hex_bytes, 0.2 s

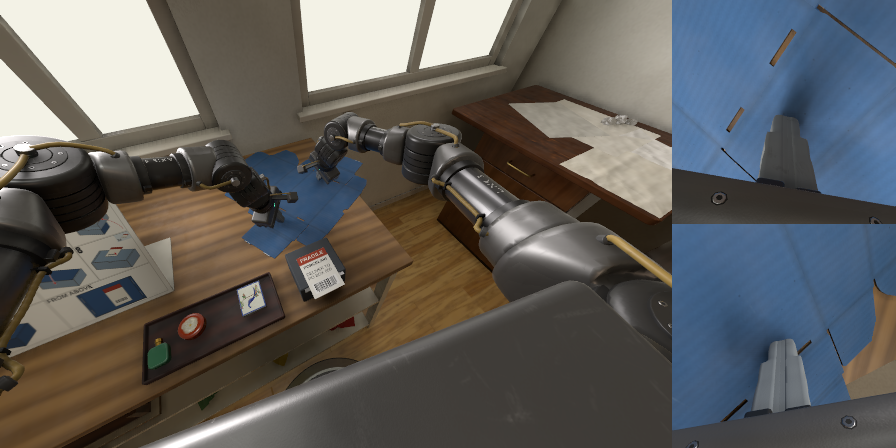R -61 549 670, -23 85 48, -59 -51 63, 0. L -178 550 461, 13 94 33, -16 35 -93, 0. Base. Head -18 52. Camera 1368, 0 78 62, 100 0 0

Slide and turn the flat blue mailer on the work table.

72781D8377EC7EB7E8FFF91377184A82983C7FDFFC800800800800800
